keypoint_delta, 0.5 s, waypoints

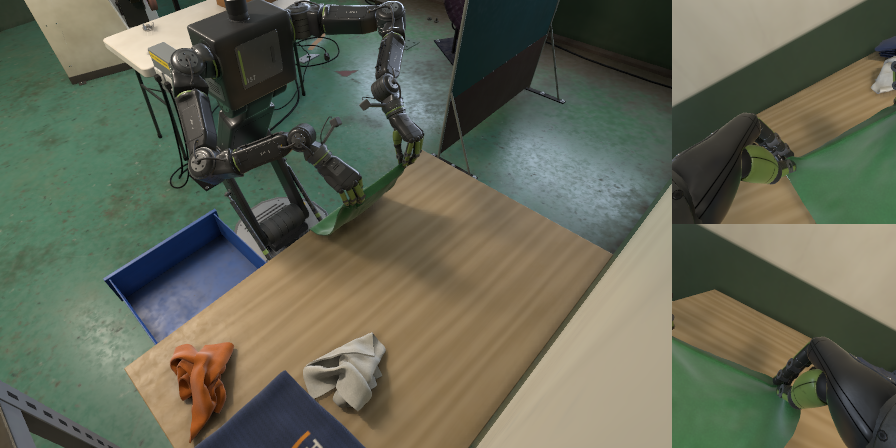R 24 822 814, 32 95 2, 67 -21 -71, 0, tips 10 40 124, 22 50 125, 4 57 125, -12 47 122, -27 49 109. L 166 824 949, -3 95 -31, -67 21 71, 0, tips 16 -38 126, 20 -54 127, 4 -52 126, -13 -46 122, -27 -49 109. Base. Camera 1849, -3 76 65, 100 5 0

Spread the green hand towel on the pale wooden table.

R504508495500501500500501500t506517494i498488496m500497499r500501500l500500500 L504508495504498497498500504t500478492i499515494m500505497l500500500 B500500500
